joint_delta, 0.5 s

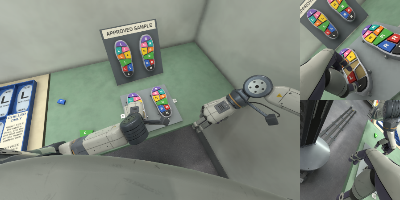R joints 66 63 -84 116 -70 68 104, 365 -188 107, 0 1 -100, -49 87 1, 86, tips 15 -4 124, 24 98 126, 6 98 126, -10 40 66, -22 39 60. L joints 11 26 -58 133 -22 -105 70, 381 109 58, 13 5 -99, -94 -30 -14, 18, tips 15 -24 124, 15 -69 125, 6 -44 69, -10 -41 61, -22 -40 55. Torso joints 727. Base. Head 10 57. Camera 118 12 625, 53 9 -84, 17 -99 0

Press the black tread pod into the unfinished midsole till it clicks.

R501494500491503504499501t500500500i500500500m500501500r500500500l500500500 L491513489466493544530501t500501500i500500500m500500504r500501504l501500505 T499 B500500500
